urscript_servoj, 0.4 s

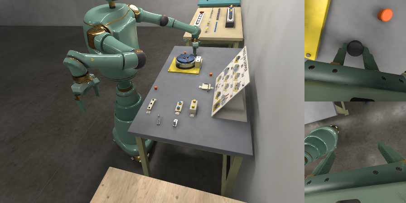R joints 83 17 78 118 39 139 -7, 162 -579 274, 0 0 -100, 0 -100 0, 110. L joints 55 52 -64 53 100 -86 -142, 488 510 16, 0 0 -100, -26 97 0, 40. Torso joints 419. Base. Camera 705 -1123 805, -30 71 -63, 94 32 -10
servoj([1.4463, 0.2998, 1.3542, 2.0564, 0.6752, 2.4307, -0.1212]) # right
rq_move(0) # right
servoj([0.9664, 0.9152, -1.1162, 0.9336, 1.7455, -1.5022, -2.4794]) # left
rq_move(163) # left
set_torso([0.419])
set_base([0.000, 0.000, 0.0000])

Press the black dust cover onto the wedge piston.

servoj([1.4465, 0.3011, 1.3549, 2.0564, 0.6756, 2.4302, -0.1222]) # right
servoj([1.0011, 0.9851, -1.1098, 1.0686, 1.7880, -1.5974, -2.3754]) # left
rq_move(187) # left
set_base([0.000, 0.000, 0.0001])
